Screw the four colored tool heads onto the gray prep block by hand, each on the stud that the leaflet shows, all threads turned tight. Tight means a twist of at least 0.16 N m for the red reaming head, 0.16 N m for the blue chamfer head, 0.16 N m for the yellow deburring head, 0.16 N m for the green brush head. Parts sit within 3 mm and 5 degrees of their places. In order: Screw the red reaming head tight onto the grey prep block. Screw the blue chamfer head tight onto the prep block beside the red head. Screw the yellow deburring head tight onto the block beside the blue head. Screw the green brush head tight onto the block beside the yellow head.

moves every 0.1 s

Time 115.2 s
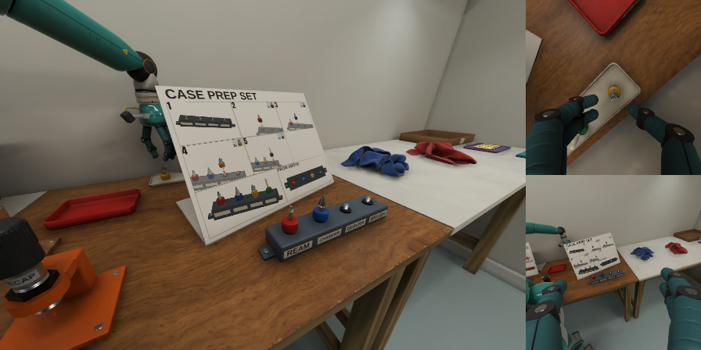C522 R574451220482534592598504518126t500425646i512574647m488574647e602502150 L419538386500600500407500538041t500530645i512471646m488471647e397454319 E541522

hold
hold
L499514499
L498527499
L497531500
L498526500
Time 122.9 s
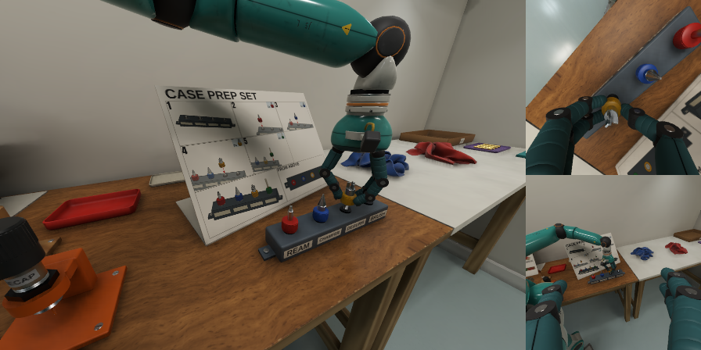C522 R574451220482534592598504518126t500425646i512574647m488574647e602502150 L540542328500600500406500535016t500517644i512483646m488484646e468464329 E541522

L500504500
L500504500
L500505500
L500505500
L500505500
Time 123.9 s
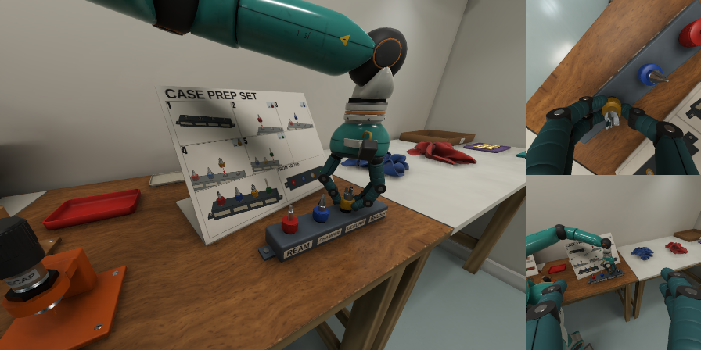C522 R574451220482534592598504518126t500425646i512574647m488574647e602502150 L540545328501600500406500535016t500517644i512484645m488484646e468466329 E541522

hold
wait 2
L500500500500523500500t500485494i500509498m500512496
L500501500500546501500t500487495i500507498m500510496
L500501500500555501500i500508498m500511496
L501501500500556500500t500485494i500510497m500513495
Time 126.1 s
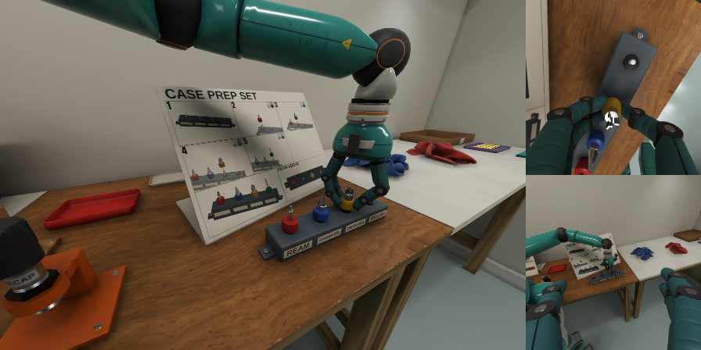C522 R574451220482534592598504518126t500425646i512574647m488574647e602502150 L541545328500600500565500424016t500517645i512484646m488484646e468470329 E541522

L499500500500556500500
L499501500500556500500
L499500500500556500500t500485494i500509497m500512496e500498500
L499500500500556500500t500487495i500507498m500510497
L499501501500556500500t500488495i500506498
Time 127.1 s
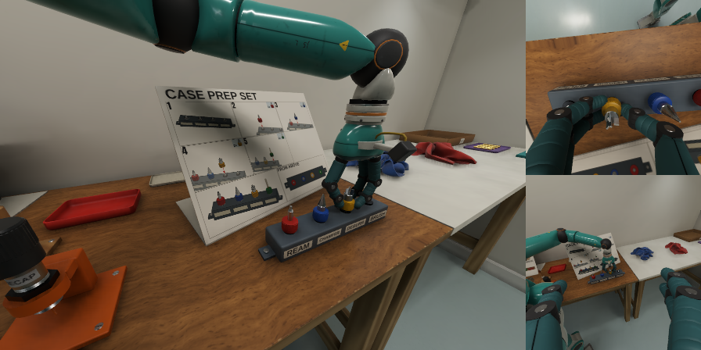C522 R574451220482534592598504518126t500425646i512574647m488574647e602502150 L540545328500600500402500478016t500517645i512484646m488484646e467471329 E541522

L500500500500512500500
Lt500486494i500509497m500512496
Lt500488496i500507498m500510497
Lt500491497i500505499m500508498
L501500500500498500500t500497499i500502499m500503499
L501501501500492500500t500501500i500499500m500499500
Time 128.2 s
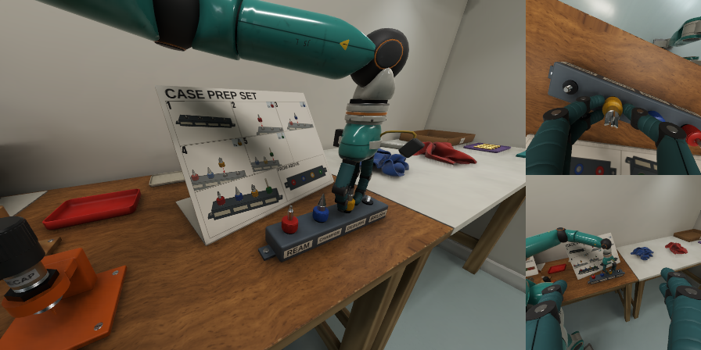C522 R574451220482534592598504518126t500425646i512574647m488574647e602502150 L541545328500600500437500422024t500521645i512480646m488479646e468470329 E541522

L500500499500444500500t500501500m500498500
L500500499500445500500t500501500i500499500m500499500
L500500500500445499500i500499500m500499500
L501500500500444499500t500502500m500499500
L500500500500445500500i500499500
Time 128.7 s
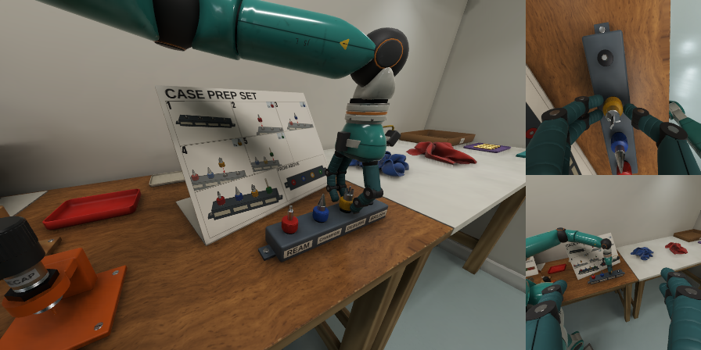C522 R574451220482534592598504518126t500425646i512574647m488574647e602502150 L541545328500600500535500406027t500523645i512478646m488478646e467470329 E541522

L500500500500444500500e502496499
L500500500500444500500
L501500501500445500500
L500501501499444500500
L500500500500444499500
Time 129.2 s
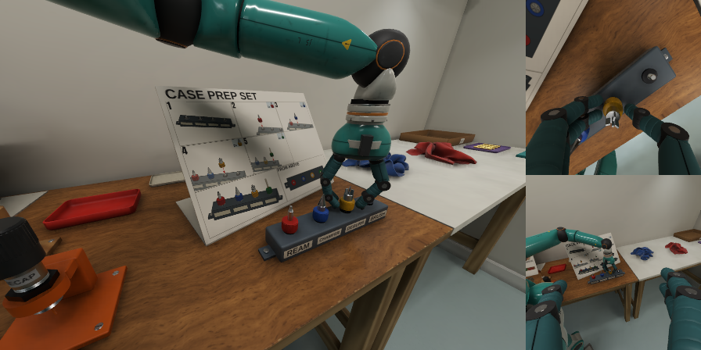C522 R574451220482534592598504518126t500425646i512574647m488574647e602502150 L541545328500600500598500482029t500524645i512478646m488477647e468470329 E541522

L500500500500445499500
L500500500500445500500
L500500501499444500500e502496499
L500500501500444500500
L500499501500444500500
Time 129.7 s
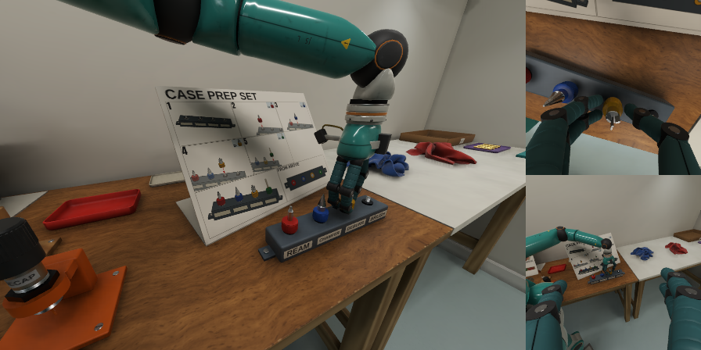C522 R574451220482534592598504518126t500425646i512574647m488574647e602502150 L541545329500600500565500576029t500524645i512478646m488477647e468468329 E541522

L499501500500445500500
L499500500500444500500
L499500500500445500500
L499500500499445499500
L500500499500444499500
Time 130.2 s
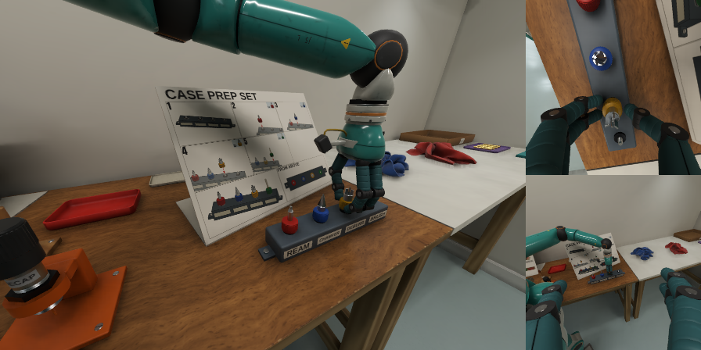C522 R574451220482534592598504518126t500425646i512574647m488574647e602502150 L540545329500600500469500595029t500524645i512478646m488477647e468468329 E541522

L500500499500444500500e501495500
L500500500500445500500
L500500500499448500500
L500499500499467500500
L499500500500488500500
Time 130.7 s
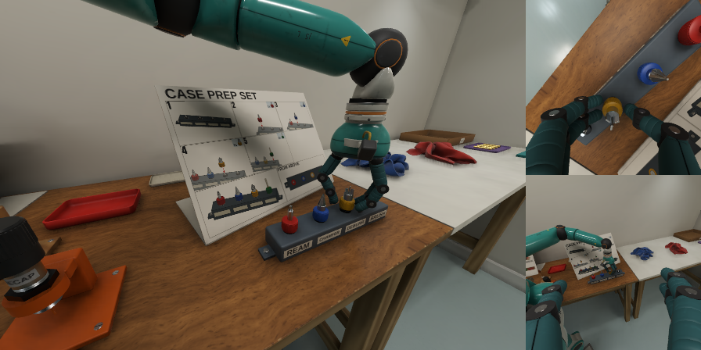C522 R574451220482534592598504518126t500425646i512574647m488574647e602502150 L540545328500600500406500535029t500524645i512478646m488477647e468466329 E541522

hold
hold
L500500500500501500500t500497500i500503500m500504500
L500500500500502500500t500496500i500504500m500505500
L500500500500504500500t500496500i500504500m500505500
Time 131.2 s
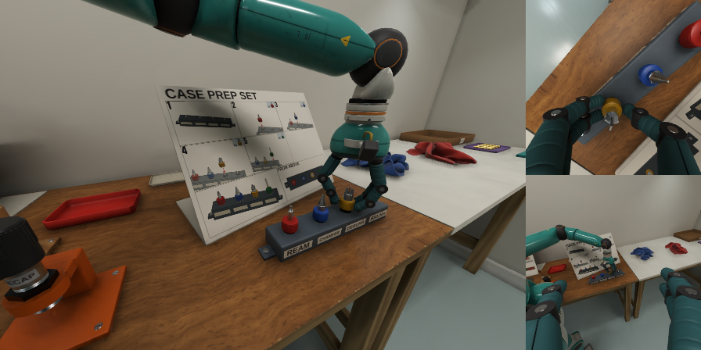C522 R574451220482534592598504518126t500425646i512574647m488574647e602502150 L540545328500600500407500536023t500521645i512480646m488481647e468466329 E541522

L500500500500508500500t500496500i500504500m500505500
L500501500500526500500t500496500i500504500m500501500
L500501500500545500500t500493498i500505499m500506498
L500500500500553500500t500487495i500509497m500511496
L500500500500555500500t500484493i500511496m500513495
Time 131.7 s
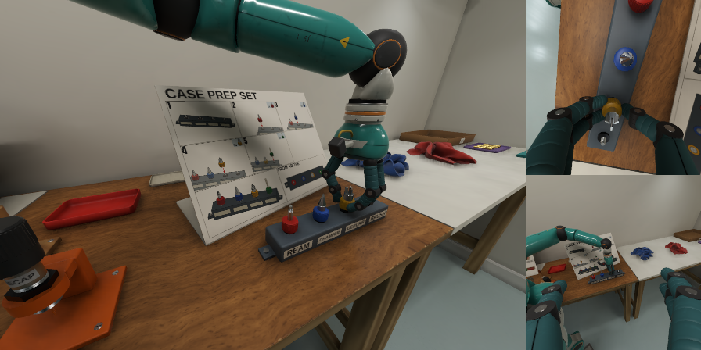C522 R574451220482534592598504518126t500425646i512574647m488574647e602502150 L540545329500600500449500586017t500518645i512484646m488483646e468467329 E541522

L500500500500556500500t500484493i500510496m500513495
L500499500501555500500t500481492i500512495m500516494
L501499499501556500500t500480491i500513495
L500499499500556501500t500481491i500512495e502499499
L500499499500556501500t500482492i500511496
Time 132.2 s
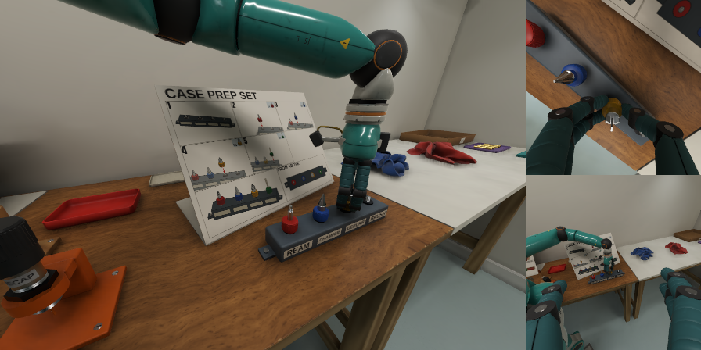C522 R574451220482534592598504518126t500425646i512574647m488574647e602502150 L541545329500600500547500588016t500518645i512485645m488484646e468468329 E541522

L500499499500556500500
L500499499500556500500i500510496m500514495
L500499499501555500500
L500499499501556500500
L499499499500556500500
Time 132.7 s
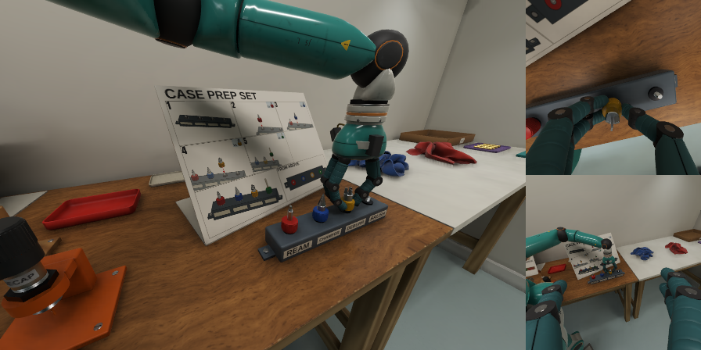C522 R574451220482534592598504518126t500425646i512574647m488574647e602502150 L541545329500600500600500504016t500518645i512485646m488484646e468470329 E541522

L499499499500555500500t500483493
L499499499500555500500
L499499499501556500500
L499499499501556500500e500497500
L498499499500556501500
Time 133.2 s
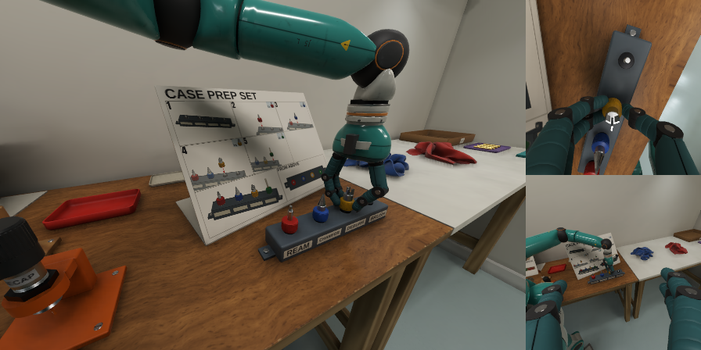C522 R574451220482534592598504518126t500425646i512574647m488574647e602502150 L541545328500600500555500417016t500518645i512485646m488484646e468470329 E541522

L498499500500556501500i500509497m500513496
L498499500500555500500
L498499500501555500500
L499499500501556500500t500484493m500513495
L499499501500556500500
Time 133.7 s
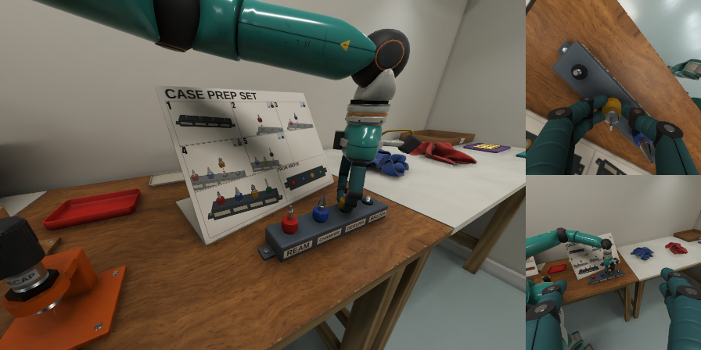C522 R574451220482534592598504518126t500425646i512574647m488574647e602502150 L541545328500600500456500410016t500517645i512485646m488483647e468471329 E541522

L499499501500555500500
L499499501500555500500t500490496i500505498m500509497
L499499501501556501500t500488496i500506498m500510497
L499499501501551500500t500490496i500505498m500509497
L500499501500532500500t500489496i500507498
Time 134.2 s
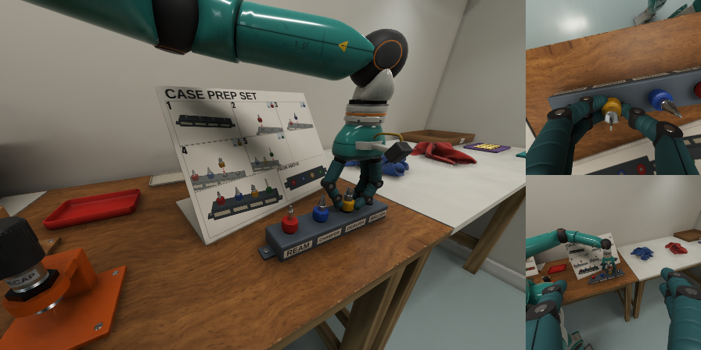C522 R574451220482534592598504518126t500425646i512574647m488574647e602502150 L540545328500600500401500484017t500518645i512484646m488483647e467472329 E541522

L500499501500512500500t500490496i500506498
hold
L500499500500500500500t500489495i500507497m500510496
Lt500493498i500504499m500507498
L500499500500498500500t500498499i500501499m500502499
L500499501500492500500t500501500i500499500m500499500
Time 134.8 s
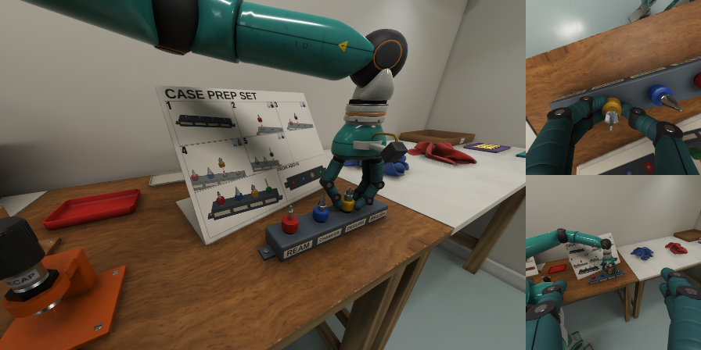C522 R574451220482534592598504518126t500425646i512574647m488574647e602502150 L540545328500600500401500488018t500518645i512484646m488483647e467472329 E541522

L500499500500474500500t500502500i500498500m500498500e501496499
L500500500500455500500t500503500i500497500m500497500
L500500500500447500500t500504500i500496500m500496500
L500502499499445500500
L501500499499444499500m500497500
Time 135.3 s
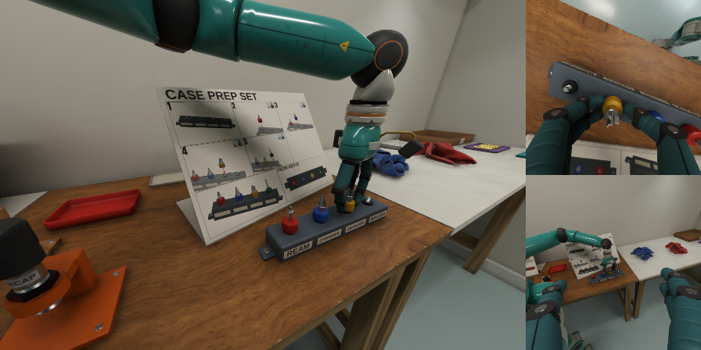C522 R574451220482534592598504518126t500425646i512574647m488574647e602502150 L540545328500600500437500422027t500523645i512479646m488478647e467471329 E541522

L501500499500444499500i500498500
L500500500500444500500
L500500500500445500500e502496500
L500500500500445500500
L500500500500444500500
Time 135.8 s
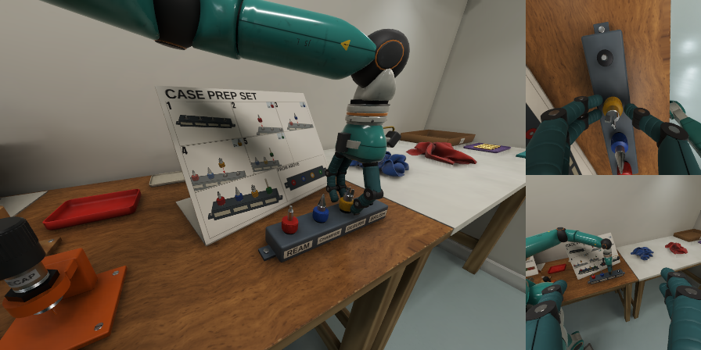C522 R574451220482534592598504518126t500425646i512574647m488574647e602502150 L541545328500600500534500406029t500524645i512477646m488476647e468470329 E541522

L500500500500444500500
L501500500500445499500
L500500501500445499500
L500500501499445500500m500501499
L500500500499444500500e501496499
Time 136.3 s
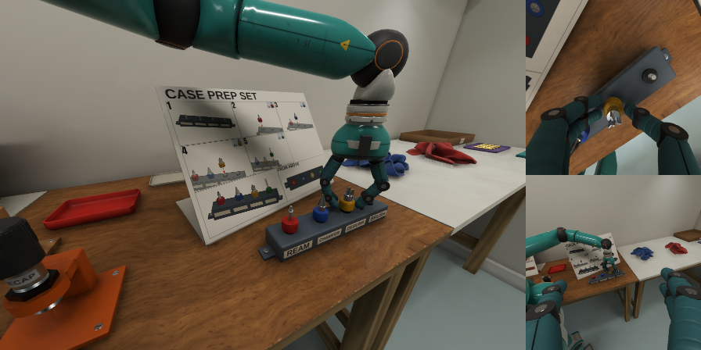C522 R574451220482534592598504518126t500425646i512574647m488574647e602502150 L541545328500600500598500482029t500524645i512477646m488477647e468470329 E541522

L500500500500444500500
L500499501500445500500
L500500500500444500500
L500500500500444500500
L500500500500444499500
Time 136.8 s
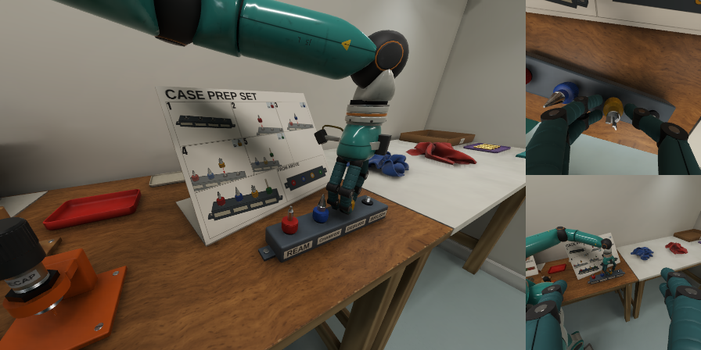C522 R574451220482534592598504518126t500425646i512574647m488574647e602502150 L541545328500600500566500575029t500524645i512477646m488478646e468469329 E541522

L500500500500444499500
L499500500500445500500
L499500500499445500500e501495500
L499500500499444500500
L500499500500445500500
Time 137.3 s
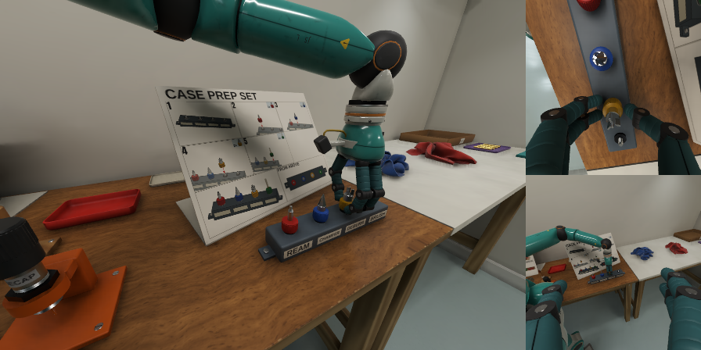C522 R574451220482534592598504518126t500425646i512574647m488574647e602502150 L540545328500600500469500595029t500524645i512477646m488478646e468467329 E541522

L500499500500444500500
L500500500500444500500
L499500500500448500500
L500500499500467500500
hold
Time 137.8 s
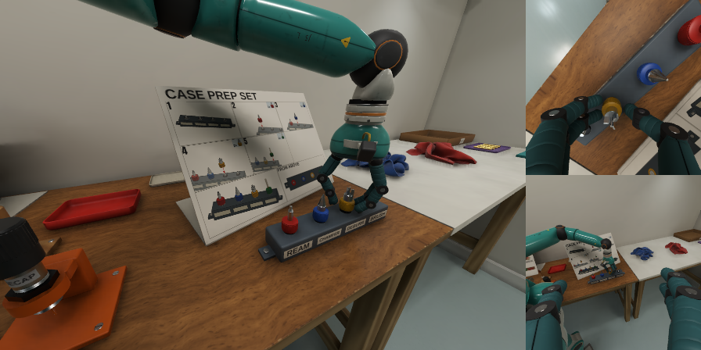C522 R574451220482534592598504518126t500425646i512574647m488574647e602502150 L540545328500600500406500535029t500524645i512477646m488478646e468466329 E541522

hold
hold
L500500500500501500500t500495500i500505500m500504500
L500500500500502500500
L500500500500504500500t500495500
